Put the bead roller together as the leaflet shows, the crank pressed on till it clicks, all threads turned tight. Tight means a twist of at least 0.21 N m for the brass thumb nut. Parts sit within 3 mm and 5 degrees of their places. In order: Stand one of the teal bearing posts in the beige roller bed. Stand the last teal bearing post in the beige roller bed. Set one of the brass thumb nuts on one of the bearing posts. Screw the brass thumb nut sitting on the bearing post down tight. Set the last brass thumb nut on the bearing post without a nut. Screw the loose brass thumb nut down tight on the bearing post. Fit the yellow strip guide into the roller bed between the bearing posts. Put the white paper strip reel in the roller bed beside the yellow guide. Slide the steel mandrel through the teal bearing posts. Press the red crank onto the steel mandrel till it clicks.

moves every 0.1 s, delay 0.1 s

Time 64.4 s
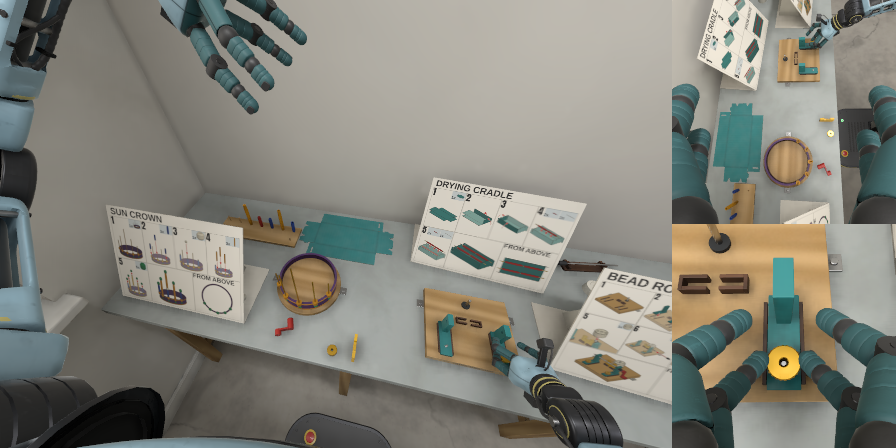C547 R611668296515571569598499479042t519471631i519530631m481519634r481481634e590604187 L482523337573568494482510402111t519566631i519434631m481434631r481566631e404538301

Rm500492498r500509498
Rm500497499r500503499
Rt500499500i500501500m500501500r500499500
Rt500502500i500498500
R500499500t500505500i500496500
R500498499501500501500
R500497499500500501500
R499496497496500501500i500498500
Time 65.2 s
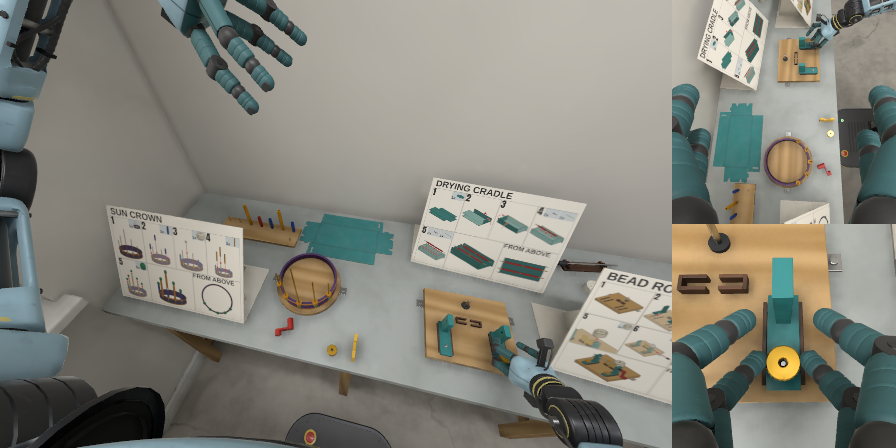C547 R611668296515571569598500479035t519475631i519527631m481520634r481479634e591603187 L482523337573568493482510402111t519566631i519434631m481434631r481566631e404538300

R499495495491500502500
R498496494486500503500
R499499493483500504500
R498500493480500504500
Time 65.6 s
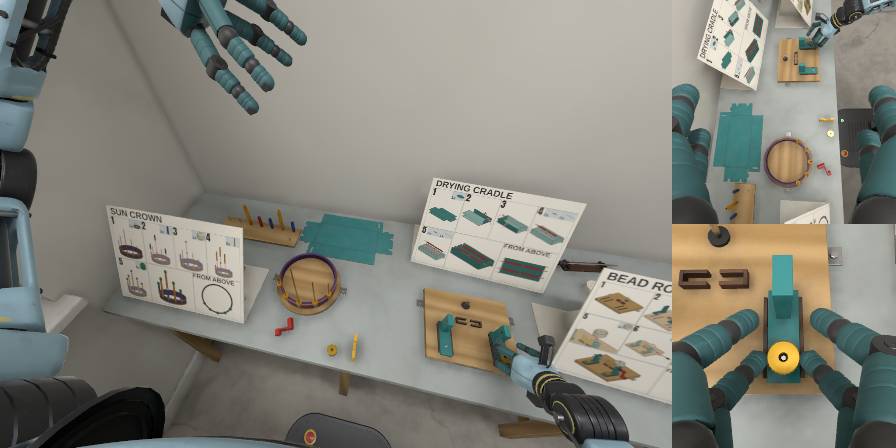C547 R611667295514576563598500479034t519476631i519526631m481520634r481479634e593603188 L482523337573568494482510402111t519566631i519434631m481434631r481566631e404538300

R499501494479500505500m500505499r500496499
R499502494478500505500m500508498r500493498
R499502494478500505500m500506498r500495498
R499502494478500505500i500499500m500502498r500498498e515503529
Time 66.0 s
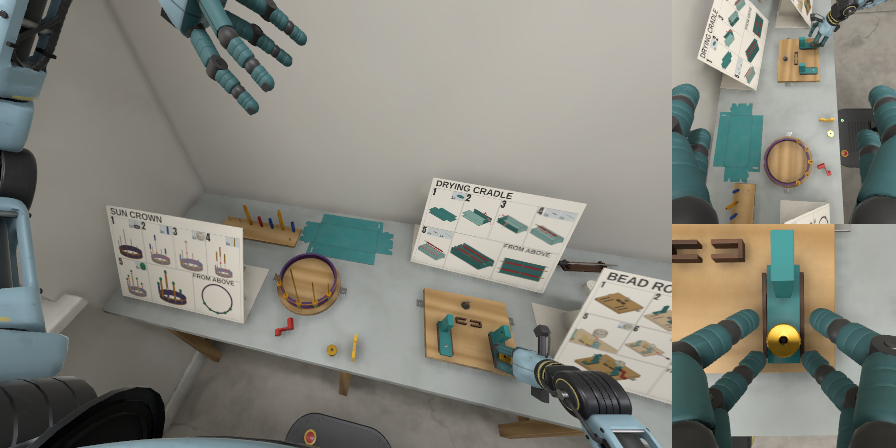C547 R610668292509590542598500479033t519476631i519525631m481525633r481475633e601602196 L482523337573568494482510402111t519566631i519434631m481434631r481566631e404538300

R499502494479500505500
R499503494479500505500r500501499
R499504495479500505500
R499506496480500504500
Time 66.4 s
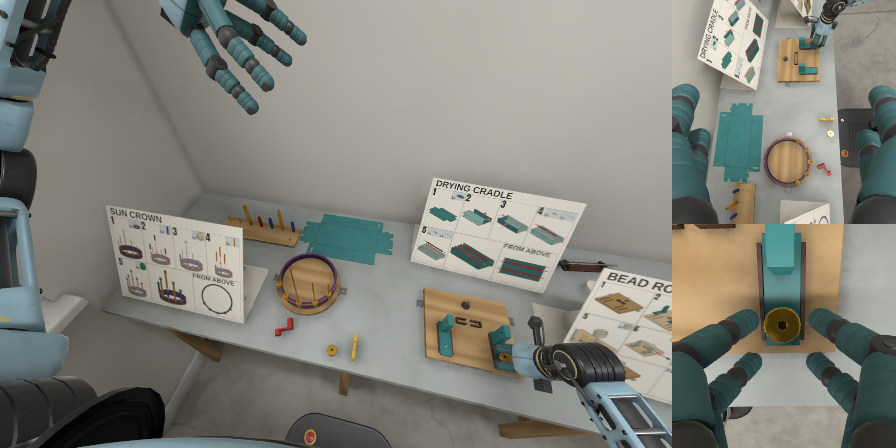C547 R610670290504598519598500479033t519476631i519525631m481525631r481475631e605603205 L482523337573568494482510402111t519566631i519434631m481434631r481566631e404538300

R499508499482500504500
R501506505
R501503512
R492501515
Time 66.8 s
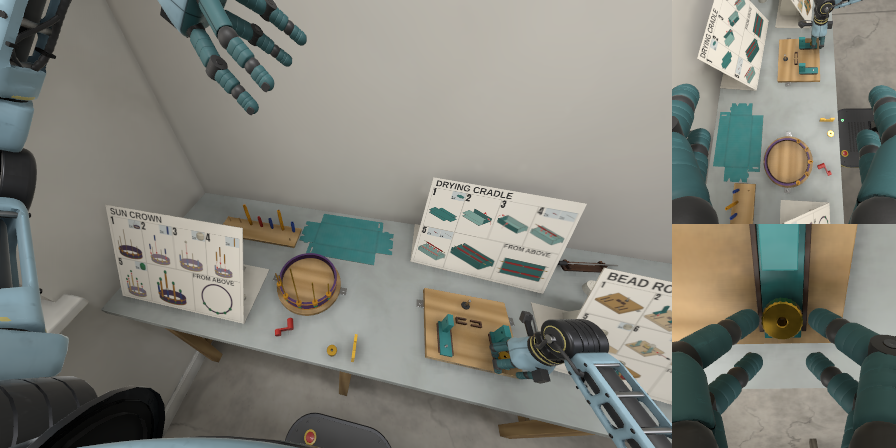C547 R609672290500600501598500479033t519476631i519525631m481525631r481475631e605605214 L482523337573568494482510402111t519566631i519434631m481434631r481566631e404538300

R484500514
R486500504
R494499494500500500500e497502496
R497499483i500498499e499499486
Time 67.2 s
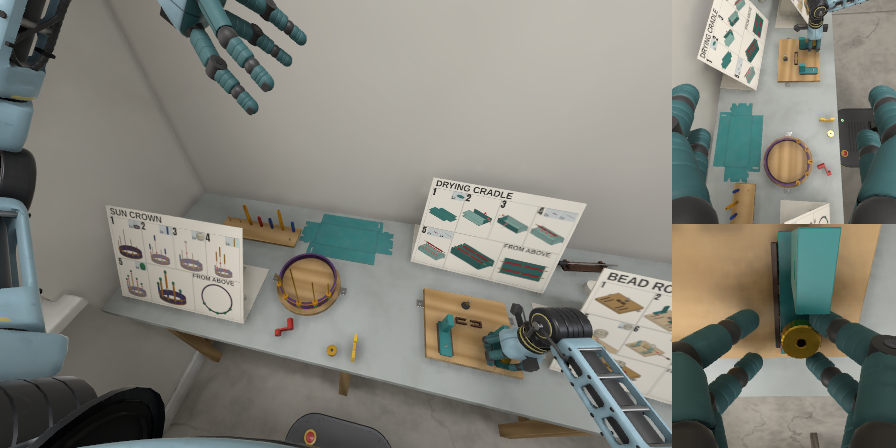C547 R606672294500600500598500479035t519476631i519527632m481525631r481475631e604606217 L482523337573568494482510402111t519566631i519434631m481434631r481566631e404538300

R496500476i500496499
R491500476
R491500479i500491498
R510499483i500490498
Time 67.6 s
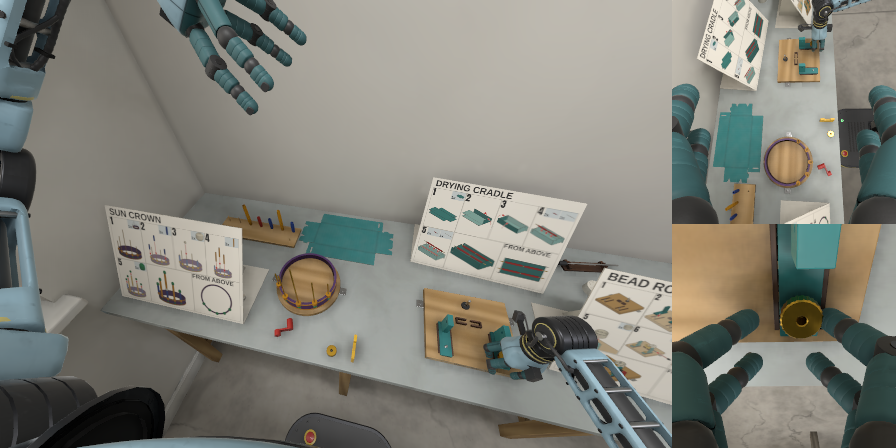C547 R605673287500600500598500479039t519476631i519531632m481525631r481475631e604605211 L482523337573568493482510402111t519566631i519434631m481434631r481566631e404538300

R530499486i500490498
R530500495i500497500
R518500505i500501501e502500508
R507499515i500503501
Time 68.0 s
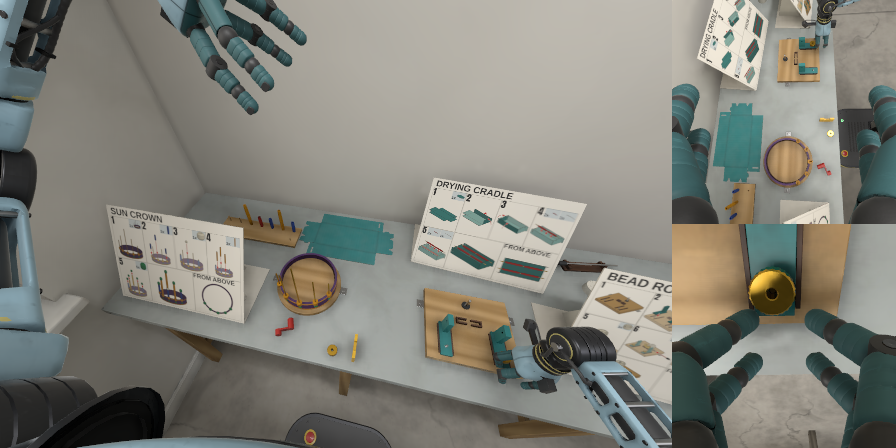C547 R612673284500600500598500479030t519475631i519522630m481525631r481475631e607602210 L482523337573568493482510402111t519566631i519434631m481434631r481566631e404538300

R504499522
R508499524t501503500
R510500522t501507499
R492500517t501509499
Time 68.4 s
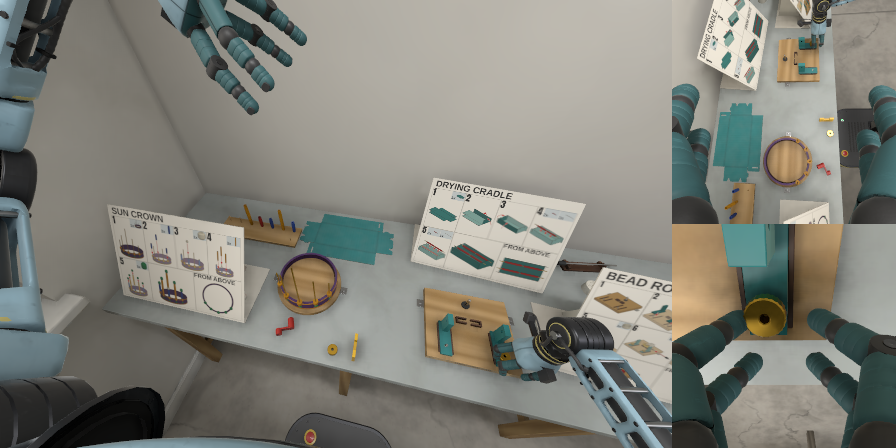C547 R614672291499600500598501479039t518469632i519524631m481525631r481475631e607604217 L482523337573568494482510402111t519566631i519434631m481434631r481566631e405538301

R471500511t501510499e490510509
R469499501t501505499e491509501
R481498492t500499500e495504493
R492499483
